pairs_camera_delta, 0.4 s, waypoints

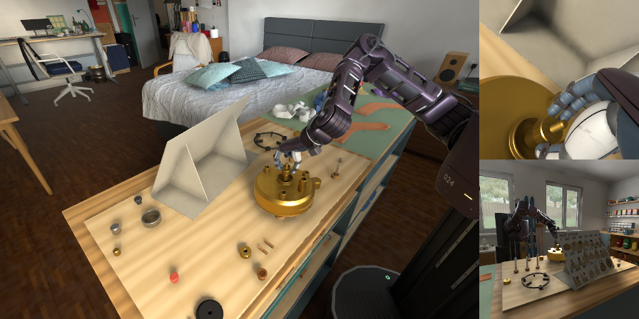R 141 26 708, 0 82 58, -81 -34 48, 29, tips 13 19 104, 21 60 105, 6 60 105, -9 36 47, -18 35 43. Base. Camera 573, -1 -82 -58

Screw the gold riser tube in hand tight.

position x=+0 y=+0 z=-1 rotation rx=-0.1 ry=-3.9 rz=-2.9 grip=+3 thumb thumb_x=+0 thumb_y=-2 thumb_z=+0 index index_x=+0 index_y=+0 index_z=+0 middle middle_x=+0 middle_y=+0 middle_z=+0 ring ring_x=+0 ring_y=-2 ring_z=+4 little little_x=+0 little_y=-2 little_z=+4 | base forward=+0 left=+0 turn_left=+0.0
